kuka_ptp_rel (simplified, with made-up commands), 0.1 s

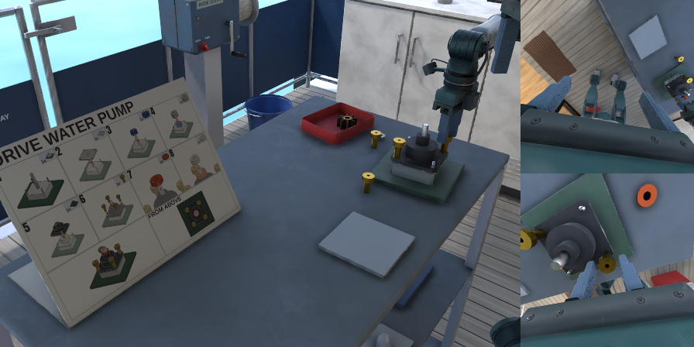R joints 51 82 -54 127 -95 92 94, 334 -340 963, 0 0 -100, -77 -64 0, 38. L joints 120 18 -83 68 -68 115 -123, 472 89 1268, 0 0 -100, 0 -100 0, 110. Torso joints 417. Base. Camera 860 672 1510, -8 -85 -53, -100 9 1

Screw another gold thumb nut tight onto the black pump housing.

R: PTP_REL {A1 1.65, A2 -1.13, A3 1.18, A4 -0.76, A5 1.35, A6 2.57, A7 -3.42}
L: PTP_REL {A1 -0.01, A2 -0.04, A3 -0.01, A4 -0.08, A5 -0.02, A6 0.01, A7 -0.05}
